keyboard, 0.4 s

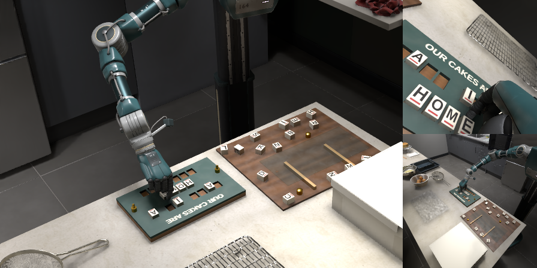R -198 1230 1485, 0 100 -1, 55 -1 -84, 16, tips 15 26 124, 15 69 126, 6 45 63, -10 42 56, -22 42 51. Base. Camera 1268, -4 57 82, 100 7 0

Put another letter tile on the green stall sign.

> d1 r11 w1 z9 thumb 0 -6 0 index 0 5 0 middle 0 -2 9 ring 0 -2 6 little 0 -2 6
